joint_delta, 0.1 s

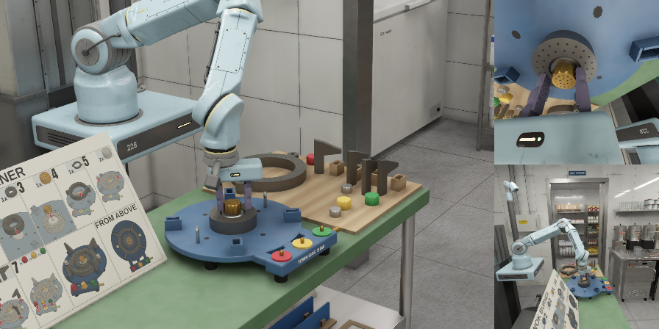R joints -14 63 -51 99 47 60 145, 566 -170 82, 0 0 -100, -73 -68 0, 42. Torso joints 539. Base. Camera 1540 -1277 746, -59 72 -37, 78 62 -4

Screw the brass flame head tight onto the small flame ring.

R529481541490469468363500 B500500500
